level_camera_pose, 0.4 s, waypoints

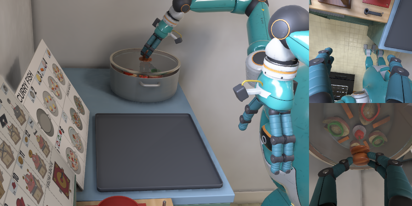R 15 491 1411, -47 87 13, -28 -1 -96, 31, tips 0 -25 145, 12 23 146, -12 24 146. L 243 387 626, 0 100 0, -26 0 96, 126, tips 0 75 145, 12 -74 147, -12 -74 147. Base. Camera 651, 4 45 89, 100 -8 0
R504623603453587513472499404031t500500500i500500500m500500500 L561597406500600500474500596126t500500500i500500500m500500500 B500500500

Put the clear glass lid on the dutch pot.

R504626602453587513472499404017t500525489i500482494m500478492
